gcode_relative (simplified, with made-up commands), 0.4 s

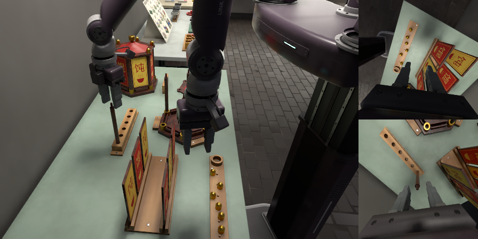R 582 -138 207, 0 0 -100, -69 72 0, 42. L 376 140 230, 1 0 -100, 100 -4 1, 40. Base. Camera 510 582 646, -16 -79 -59, -98 19 1

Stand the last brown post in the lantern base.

T1 G91 G1 X1.5 Y-0.2 Z-49.7
